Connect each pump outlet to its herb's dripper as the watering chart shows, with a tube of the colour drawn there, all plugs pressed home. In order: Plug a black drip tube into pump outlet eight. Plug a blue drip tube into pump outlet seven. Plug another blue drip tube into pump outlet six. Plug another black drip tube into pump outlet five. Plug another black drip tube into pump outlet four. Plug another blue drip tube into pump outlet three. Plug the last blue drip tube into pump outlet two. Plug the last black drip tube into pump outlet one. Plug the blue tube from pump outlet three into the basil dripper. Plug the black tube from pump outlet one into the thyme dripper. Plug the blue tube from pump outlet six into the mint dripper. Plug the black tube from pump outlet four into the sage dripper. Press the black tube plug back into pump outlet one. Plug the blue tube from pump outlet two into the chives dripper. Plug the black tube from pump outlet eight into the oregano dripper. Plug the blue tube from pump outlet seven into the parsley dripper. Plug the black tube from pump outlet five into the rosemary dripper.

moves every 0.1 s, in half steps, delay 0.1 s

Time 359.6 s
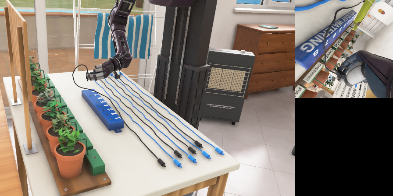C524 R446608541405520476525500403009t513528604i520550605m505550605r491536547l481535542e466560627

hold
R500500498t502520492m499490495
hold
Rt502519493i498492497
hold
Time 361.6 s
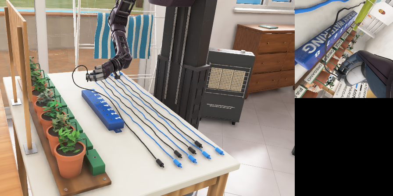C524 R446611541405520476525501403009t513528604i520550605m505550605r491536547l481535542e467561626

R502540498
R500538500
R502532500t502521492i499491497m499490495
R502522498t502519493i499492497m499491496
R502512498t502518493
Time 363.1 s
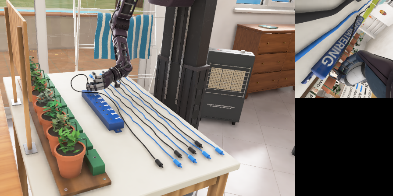C524 R446620541405519476525501403009t513529604i520550605m505550605r491536547l481535542e469564621

R502506500
R500506498
R500506498
hold
R502502498
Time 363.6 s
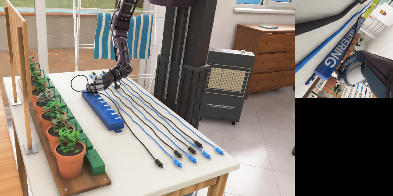C524 R446622541405519476525501403009t513529604i520550605m505550605r491536547l481535542e470564620

hold
hold
hold
R500502498502500500500
R500502500502500498500t503525489i498488496m499487494l501500501
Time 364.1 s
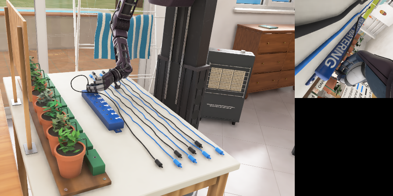C524 R446622541405519476525502403009t513529604i520550605m505550605r491536547l481535542e470564620

R500504500t504530485i497485494m499485492
R500506500502500496500t504531484
R500506498502500494500t505533482i497484493m501484491
R500506498t506536479i498482492m503483490
R500508498502500496500t507539475i499480490m502481488
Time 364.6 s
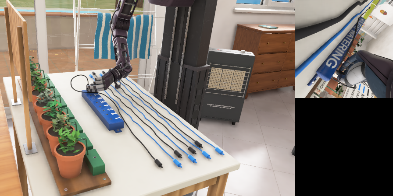C524 R446623541406523476525502403008t512529604i517549605m504549605r491537547l482535543e470564620

R500508498502500496500t507540473i499479489m500480487
Rt506538476i498480490m499480488
Rt506537478i498481491m499481489
Rt506535480i498482492m499482490
Rt506533481i499483492m499483490
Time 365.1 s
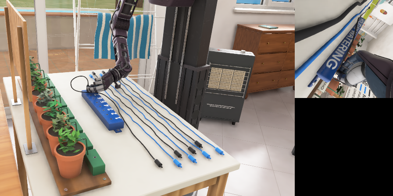C524 R446623541406524476525502403007t512530604i518549605m504549605r491537547l482535543e469564620

Rt506532483i499484493m500483491
Rt505532483m501484491
Rt505533483m501483492
Rt505532484m502484492
Rt506533483
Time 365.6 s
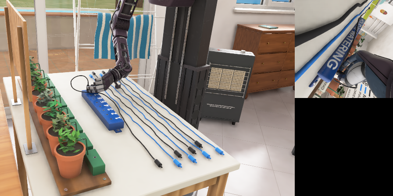C524 R447623541406524476525502403007t512530604i519549605m506550606r491537547l482535543e470564620

Rt505531484
Rt505528487i499487495m496486493
Rt504526489i499488496m496487494
Rt504525490
Rt504524490i497489496
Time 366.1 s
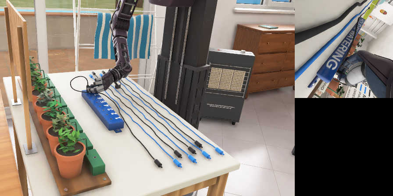C524 R447623541406524476525502403008t511529605i521549605m508550606r491537547l482535543e470564620

Rt503522491i497490496m497488494
R498502500t503518493i498492497m497491495r500499501
R498500500t502506498i500499499m499497498r500498503l501498502
R498498500t502497500i501504500m499504500r500499505l501498505
R500498500500500498500t501495500i500505500m499505500r500498507l500499506
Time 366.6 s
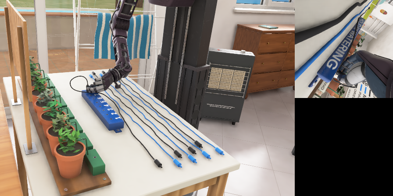C524 R446623541406525476525502403010t512529605i520550605m506551606r491535549l482534544e469564620

R500496498504500486500t501494500i500505500r500499505l500500504
R498490498506502472500t500496500l500500502e476484522
R498486500508502464500t500499500i500501500r500500501l500500501
R498486498510500462500
R498486498510500460500i500499500
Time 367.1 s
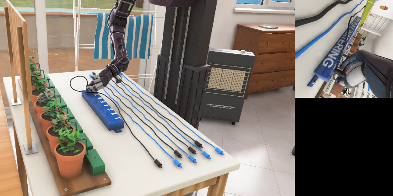C524 R446622542412543479524501403020t513523605i520556605m505555606r492534555l482533550e466561624

R498484496510500460500
R498484498508500460500
R496486498508500460500
R496488498510500458500
R496488498510500460500
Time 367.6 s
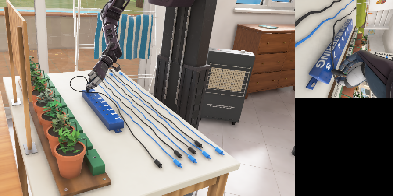C524 R446619541435574484525501403019t512524605i520555605m505555606r492534555l482533550e454553628

R496488498510500460500
R494492498510500460500
R494494498510500458500
R494496498510500458500
R496498498508502466500
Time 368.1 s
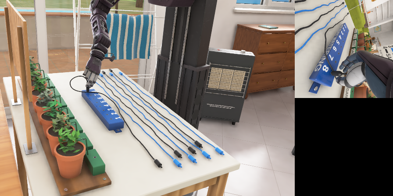C524 R445618541465593491525500403019t512524605i520555605m505555606r492534555l482533550e441544624

R498498498506502474500
R500498500504500484500
hold
hold
hold
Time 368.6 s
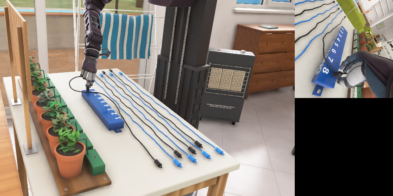C524 R445618542477597494525500403019t512524605i520555605m505555606r492534555l482533550e436541622

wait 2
R500502498t500505500i500495500m500494500
R498502498
R500502498t500505500i500495500m500494500
Rt500502500i500499500m500499499
R502504500t501512496i499494498m500494497r500500499l501500499
R504506500t503525489i498487495m500487494r500500498l501500498
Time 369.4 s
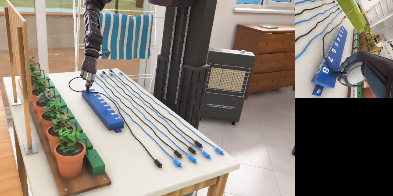C524 R445618541477597494525500403008t513529605i520550605m505549606r492534555l482533550e436541622

R504508500t504528486i497485494m499485493r500500497
R504512502t502521490i498490496m499488494l500500498
R504516506t501517493i498492497m498490495r500500498l500500498
R504520508t501516493i499492497r500500498l500500498
R502520506t501512496i499494498m500491497l500501498
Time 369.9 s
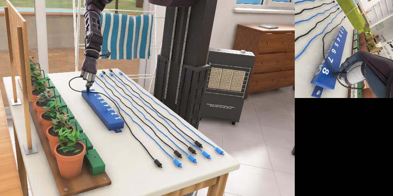C524 R446618541476597493525499403002t513534603i519547605m505548605r492534552l482533547e437541622

R502518504t502513495i499493498m500491496r500501498
R502516500t502515494i499492497m500490495
R500516498t502517493m500489495
Rt503518493i498492497r500501498l500501499
R498514502l500501498
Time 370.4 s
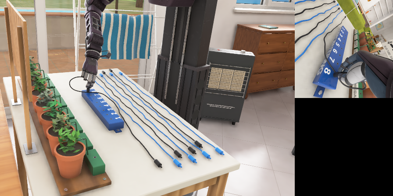C524 R446619541476597493525499403002t512533603i520546604m505548605r492535550l482534545e437542622

Rt502516493i498493497
Rt502515494m499490495r500501499
Rt502513495i499494498m500491496r500501499
Rt502512496m500491496
hold
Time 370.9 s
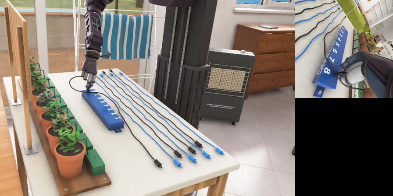C524 R446619541476597493525499403002t512533603i520546604m505548606r492536548l482535543e437542622

R500512502t502511496i499496498m500492496
R500508502t501503499i499501500m500498498r500498502l501499502
R500504500t501494500i500507500m500504499r500498506l501498505
R500500498t501491501i500509501m500506500r500498507l501498506
R500498498t501491501i500509501m500506500r500499506
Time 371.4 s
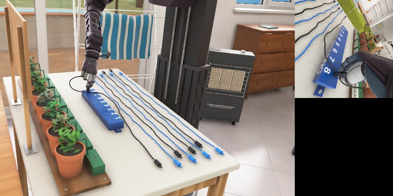C524 R446619542477597494525500403005t512531604i520547604m505549605r492534550l482534545e437542622

R502496498i500505501r500500504l500500502
Rt500498500i500501500l500500501
hold
hold
Rr500500499
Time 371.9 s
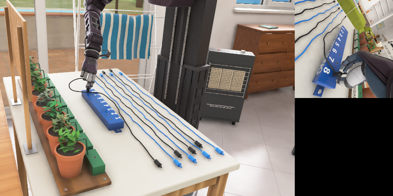C524 R445619541477597494525500403020t513523604i520555605m505555605r492534556l482533550e437541622

hold
R502498500
R502486500
R504476498
R520480490e496496496
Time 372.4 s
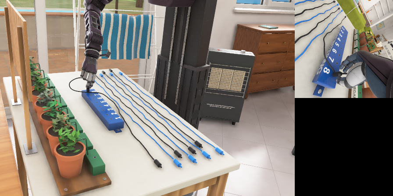C524 R446618542477597494525500403020t513523604i520555605m505555605r492534555l482533550e437541622

R536496484
R530520486
R514540494
R504544498
R502538498
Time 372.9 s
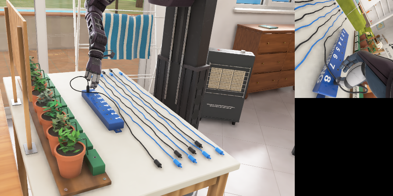C524 R451621539477597494525500403020t513523604i520555605m505555605r492534555l482533550e439545620

R500528500
R502518498
R502510496
R502510492
R504510490
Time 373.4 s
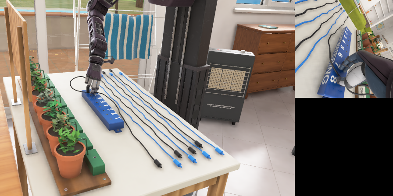C524 R451625538477597493525499403018t513523604i519552604m505555605r492534555l482533550e441547618

R504508488t500506499i500502501m500497499
R504508486t501514497i500499500m500494498r500500498l500500498
R504508484t503522493i500497499m500491496
R504508484t503518494m500493497r500500497
R504504484t502508498i500502502m500497500l501500498
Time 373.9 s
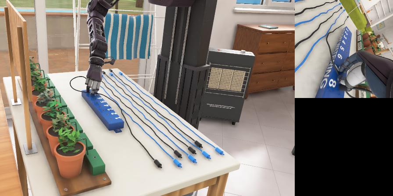C524 R451625536477597494525500403005t511530603i519546602m505550603r492534554l482533548e441548616

R504492488t500494503i501508504m500504503r500500498
R504478494t500489504i501509504m500505503r500500498l500500498
R502454498t500492503i501506502m500503502r499501499l500501499
R496440504t500491502i501505501m500505501r500499503l500500502
R474456528r500499503
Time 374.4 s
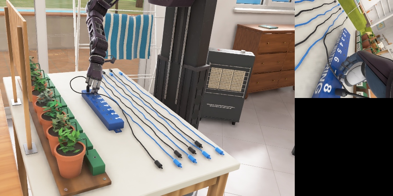C524 R452619534477597494525500403011t513529604i520552605m505551605r492534551l482533546e439545617

R456484548
R464510540r500500501l500500502
R486524516
R500520502r500501501
Rl500500501
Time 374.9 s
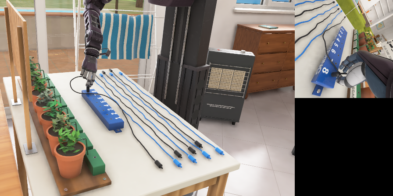C524 R445618541477597494525500403019t513524605i520555606m505555605r492533554l482533549e437541622

Rr500501501
Rr499500501
hold
hold
Rr500500501
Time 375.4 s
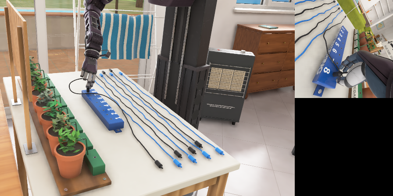C524 R445619542477597494525500403019t513524605i520555606m505555605r491534555l482533550e437541622

hold
Rr500501501
hold
hold
hold
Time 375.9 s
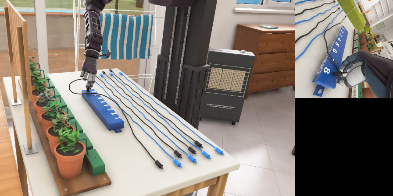C524 R445619542477597494525500403019t513524605i520555606m505555605r491534556l482533550e437541622

Rr501500500
Rt500506500i500494500m500495500
Rr500499499
R502502498t500506500i500494500m500495500
Rt500504499i499497499m500498499
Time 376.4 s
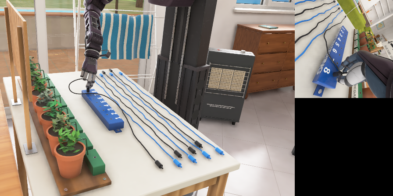C524 R446619542477597494525500403012t513527605i520551606m505551605r492534556l482533550e437541622

Rt501515495i498492497m500493497r500500498l500500499
Rt501510496i499494498m500495498l500500498
Rt501507498i500496499m500497499r500500497
Rt501508498m499496499l501500498
Rt501509497i499496499m499495498r500500498l501500498
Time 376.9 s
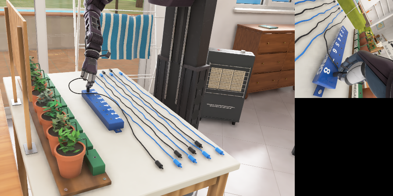C524 R446619541477597494525500403004t513532604i520547605m506549605r492534553l482533548e437541622

R502502502t501510497i499495499r500501498
R502504502t501512496i498494498m500494497l500500498
R502508502t501513495m500493497r500501498
R502510502t502514495i498493497r500501498l500500498
R502512504t502512495r500500498l500501498
